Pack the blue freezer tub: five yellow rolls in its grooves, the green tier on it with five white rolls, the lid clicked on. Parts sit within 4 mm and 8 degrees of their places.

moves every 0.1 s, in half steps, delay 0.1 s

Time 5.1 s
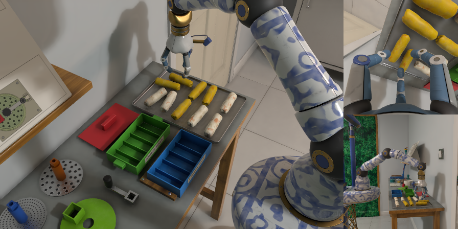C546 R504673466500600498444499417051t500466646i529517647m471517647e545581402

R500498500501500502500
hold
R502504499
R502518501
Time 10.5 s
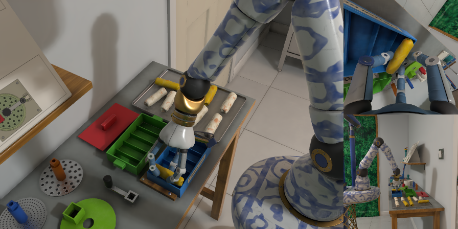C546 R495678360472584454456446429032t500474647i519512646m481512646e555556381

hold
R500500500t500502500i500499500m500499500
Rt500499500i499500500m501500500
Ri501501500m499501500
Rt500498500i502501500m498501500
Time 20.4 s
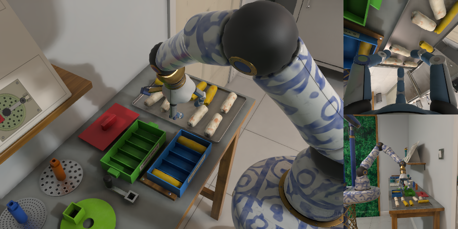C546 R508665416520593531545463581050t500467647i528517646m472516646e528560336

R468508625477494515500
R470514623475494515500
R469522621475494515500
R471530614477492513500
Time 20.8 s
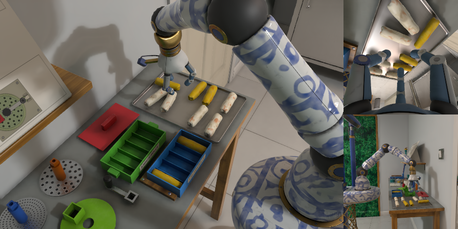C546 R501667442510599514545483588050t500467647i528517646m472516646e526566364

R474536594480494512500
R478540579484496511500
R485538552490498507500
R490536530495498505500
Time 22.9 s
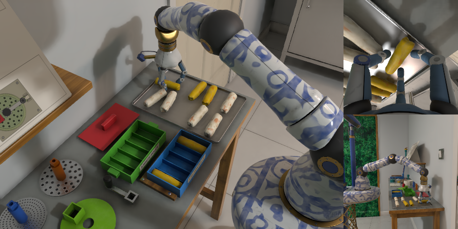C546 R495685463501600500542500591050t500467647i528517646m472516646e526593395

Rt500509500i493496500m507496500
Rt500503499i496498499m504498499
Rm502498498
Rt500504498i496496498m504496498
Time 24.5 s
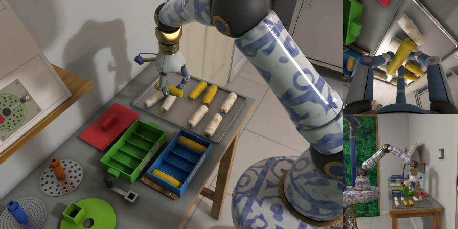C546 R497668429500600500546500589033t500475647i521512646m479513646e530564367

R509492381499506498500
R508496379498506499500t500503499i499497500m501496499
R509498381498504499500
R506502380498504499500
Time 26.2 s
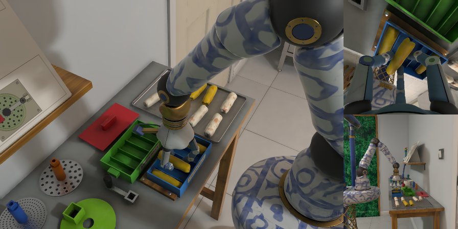C546 R501675370501600499553500585033t500475647i521512646m479511646e542550339

R498532501
R500524500
R500512500
hold
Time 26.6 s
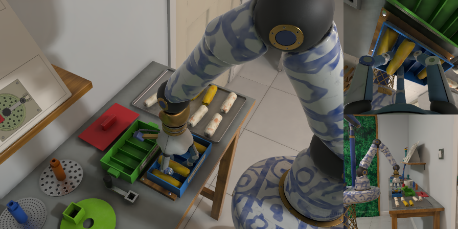C546 R501680369502600499553500585033t500475647i521512646m479511646e538553339

hold
Rt500503499m501499500
Rt500501500i500499500
Rt500499500i501500500m499500500
Rt500499500i501501500m499500500
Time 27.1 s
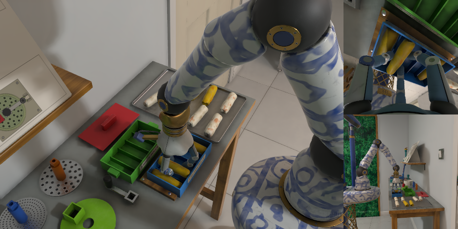C546 R501681369501600499553500585034t500474647i521512646m479512646e538553340

Rt500498500i502501500m498501500
Rt500498500i503502500m497501500
Rt500495500i506503500m494503500
Rt500494499i506503500m494503500
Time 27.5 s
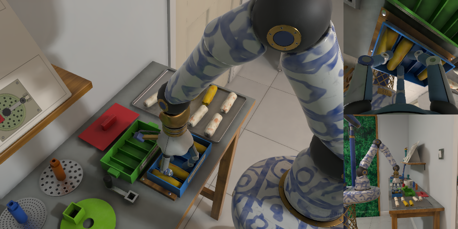C546 R501681369501600499553500585039t500471647i523514647m476513646e538553340

Rt500496499m496503500
Rm498502500
R500496500
R502476506
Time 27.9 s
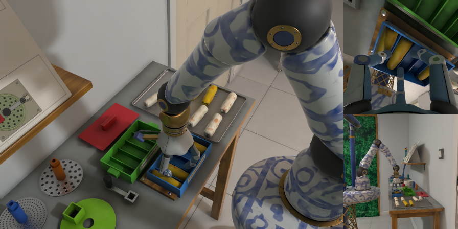C546 R501680370501600499553500585049t500467646i528516647m472516646e538553340

R504456515501496502500
R511450549501478502500
R517458584502460499500
R521472606501446498500
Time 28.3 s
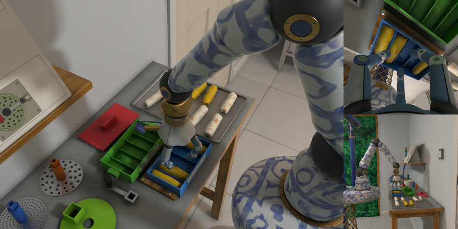C546 R503672377500600499543501590050t500467646i528516647m471516646e545549343

R526480615501438498500
R526488617502436499500
R527492619500436500500
R526496617500436500500
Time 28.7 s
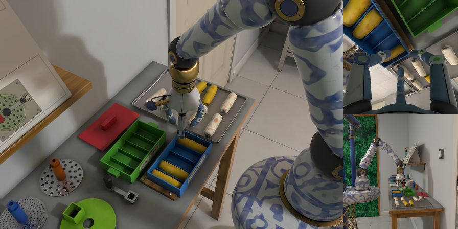C546 R508668401500600500500500600050t500467646i529516647m471516646e544551356

R526502617502434499500
R526506615502434499500
R524510616502436499500
R525516613500438500500e494540574
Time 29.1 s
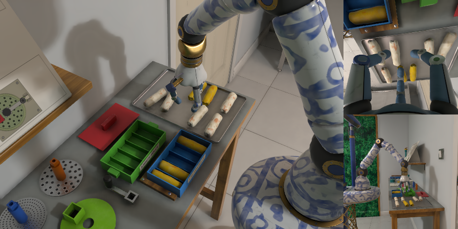C546 R513669426501600500454501589050t500467646i529516647m471516646e543557372

R524520608500440500500
R519524590502448499500
R516528572502460501500
R510530551502476501500
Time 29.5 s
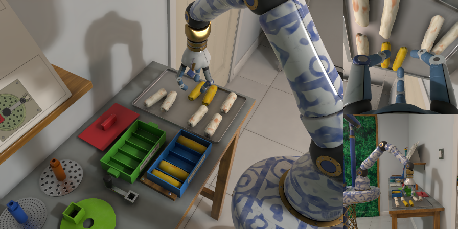C546 R517672445501600499425501566050t500467646i529516647m471516646e543564384

R507526531502488499500
R502514514
hold
hold
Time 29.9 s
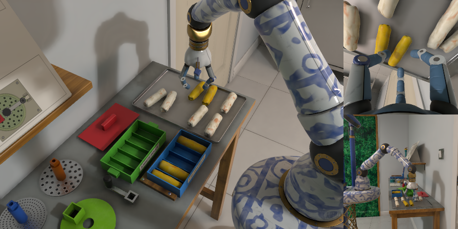C546 R519678453501600500417501556050t500467646i529516647m471516646e543570391

hold
hold
R500510500
R500522500
R499524502
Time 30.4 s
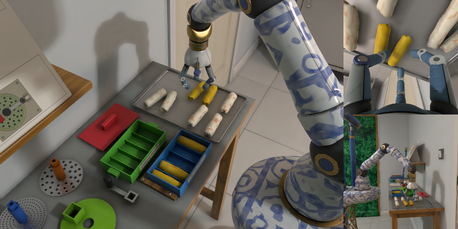C546 R519679453500600500417500556050t500467646i529516647m471516646e542571391

R500520500
R500518500
R500514500501500502500
R500512500
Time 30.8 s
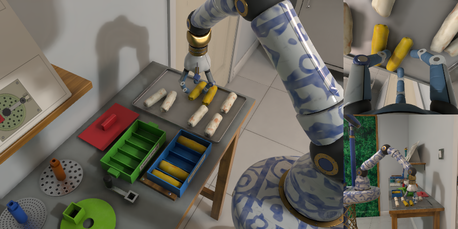C546 R519683453500600500417500556050t500467646i529516647m471516646e542572393

R500508500
R500504500
hold
hold
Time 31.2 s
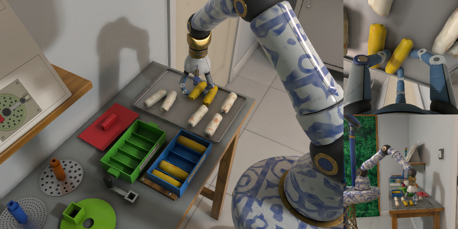C546 R519685453500600500417500556050t500467646i529516647m471516646e542573393

hold
Rt500505500i495497500m505497500
Rt500510500i490494500m510495500
Rt500511500m509495500
Rt500502499i496498498m504498498
Rt500501499m501498498
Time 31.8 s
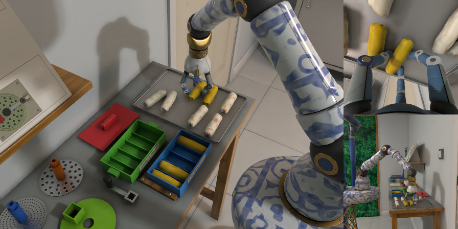C546 R519685453500600500417500556037t500473647i522513647m478514647e542573393

Ri500498498
Rt500506499i497497500m502497500
R500498500
R500482500
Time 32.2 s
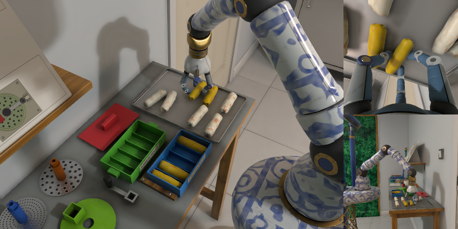C546 R519685453500600500417500556035t500473646i521512646m479513645e542573393

R500456500t500504499i498497499m503497499
R496438478500490500500i498496499
R488436443500472500500
R484446413499454498500
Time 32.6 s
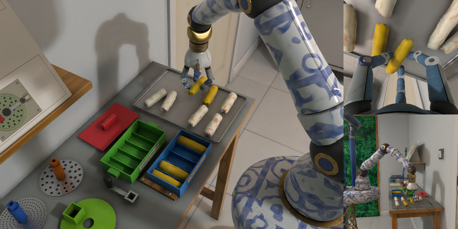C546 R518676450499600501414499552033t500474647i520512646m480512646e545565387

R480460398499440498500
R479474394498434501500m501497499
R478482390498432501500
R477486388498430499500
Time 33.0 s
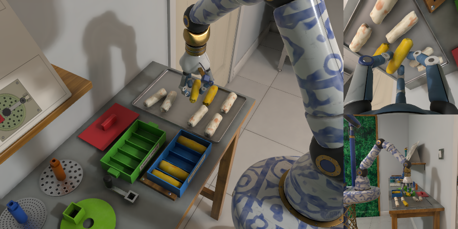C546 R515669432499600501401499517032t500474647i520511646m480512646e549556377

R477490388498430499500
R477494388498430501500
R480498389498432501500
R478504390498434499500
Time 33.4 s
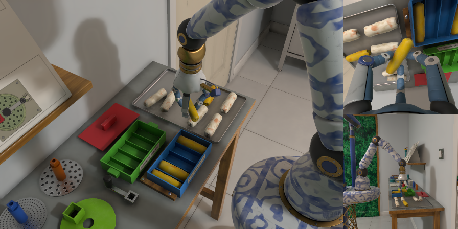C546 R509666405499600500408499460032t500474647i520511646m480511646e555549363

R479510394498434499500
R481516402498440501500
R483520416498450501500
R486524433498462501500
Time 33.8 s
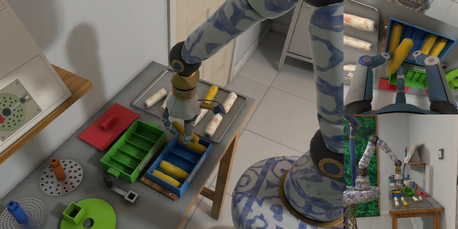C546 R506668386499600499432499426032t500474647i520511646m480511646e555547359

R491526453498478501500
R497520474500492500500
R497510488500498500500
hold
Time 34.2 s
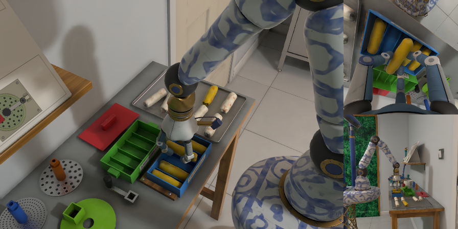C546 R504674375500600499447499415032t500474647i520511646m480511646e552548358

hold
hold
R502516501
R502534501
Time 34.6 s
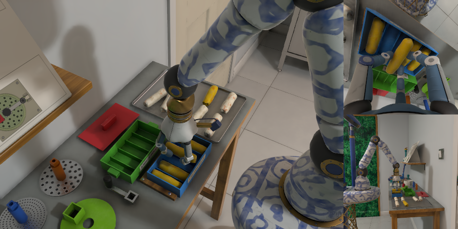C546 R504675375499600499448499415032t500474647i520511646m480511646e551548358

R500536500
R500528500
R502514499
R500504500
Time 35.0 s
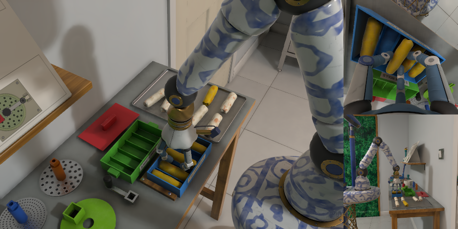C546 R504681375500600499448499415032t500474647i520511646m480511646e547551361

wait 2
Ri500498500m500498500
Rt500501500i500499500m500499500
Rt500499500i501500500m499500500
Rt500499500i501501500m499501500
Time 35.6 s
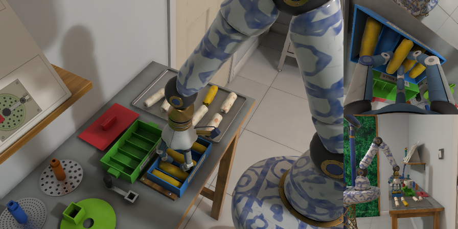C546 R504681375499600499447499415033t500474647i520511647m480512646e547551361

Rt500498500i502501500m498501500
Rt500498500i503501500m497501500
Rt500495500i506503500m495503500
Ri507504500m494504500
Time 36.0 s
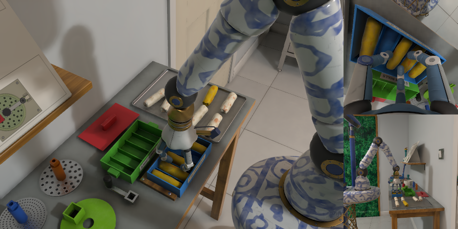C546 R504681375499600499447499415037t500471647i522512647m478512646e547551361

hold
hold
Ri502502500m498501500
Ri502502500
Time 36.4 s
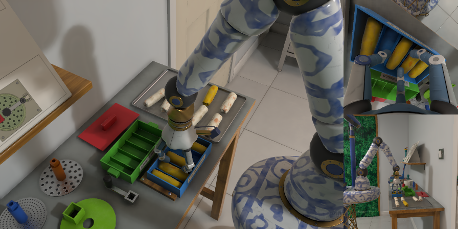C546 R504681375499600499447499415049t500467647i528515646m472516646e547551361

R500496500
R502474506i501502500
R507450517500506500500
R518444551500526500500
R530454587499548498500i500499500
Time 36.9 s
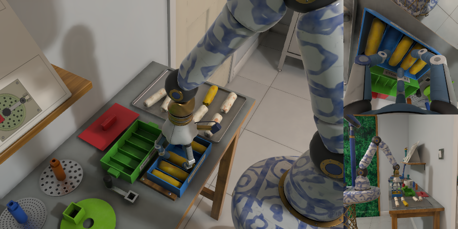C546 R505674377499600499444499417051t500467647i529517646m471516646e553548359

R539470610499562498500
R542482613500566500500
R542490615502568499500
R542494615502570499500
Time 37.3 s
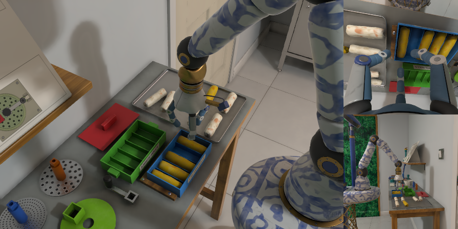C546 R512668397499600499417499445051t500467647i529516646m471516646e556548363

R543500617502570499500
R543506617502570499500e479526545
R540514613502568499500
R539520610502566499500
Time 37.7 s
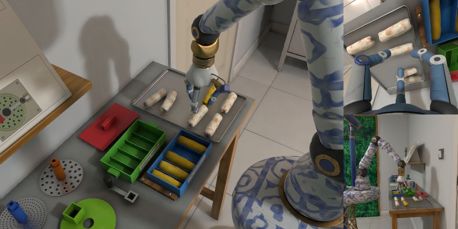C546 R522669425499600499400499500051t500467647i529516646m471516646e553554375

R536526594502558499500
R530530579502548499500
R519532555502530499500
R512528534502514499500
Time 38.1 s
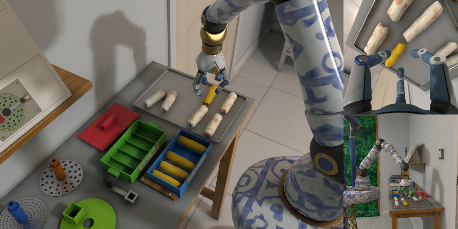C546 R528674444500600499408500539051t500467647i529516646m471516646e550562386

R506516515
R501506504
hold
hold
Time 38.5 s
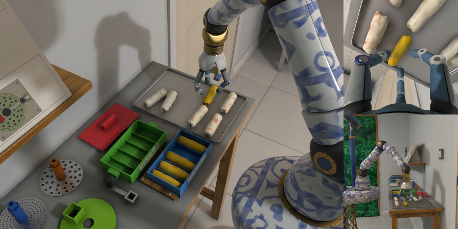C546 R530678447500600500409500542051t500467647i529516646m471516646e549563388

R500516500
R500532500
R500536500
R500530500
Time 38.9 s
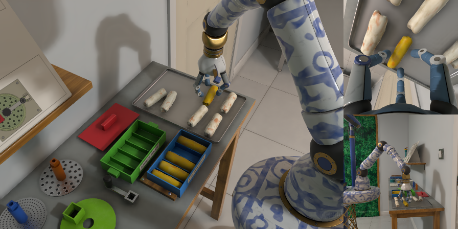C546 R529681447500600500409500542051t500467647i529516646m471516646e549565389

R500518500
hold
hold
hold
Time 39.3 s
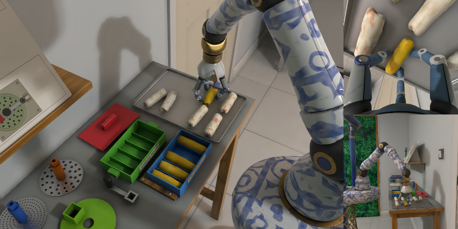C546 R529685447500600500409500542051t500467647i529516646m471516646e548567391

Rt500507499i495498500m504498500
Rt500512499i490495500m509495500
Rt500506499i490495500m510495500
Rt500499500i499499500m504498500
Rt500499500i503501500m504497500
